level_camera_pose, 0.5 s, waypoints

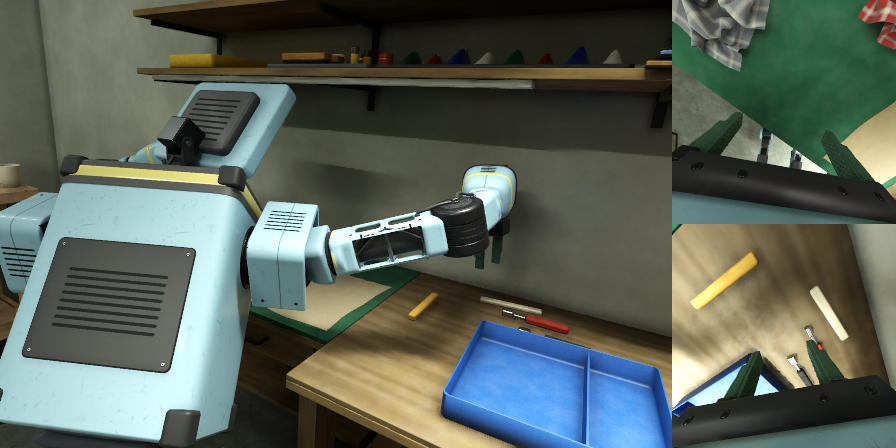R 404 361 1026, 7 100 -7, 79 -1 62, 61. L -365 344 1233, 0 100 0, 99 0 -11, 110. Base. Camera 513, 1 27 96, 100 -5 0
R601590507507600493579499562061 L409586558500600500599500489110 B500500500

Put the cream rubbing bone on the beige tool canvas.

R615597514511599493555499583048
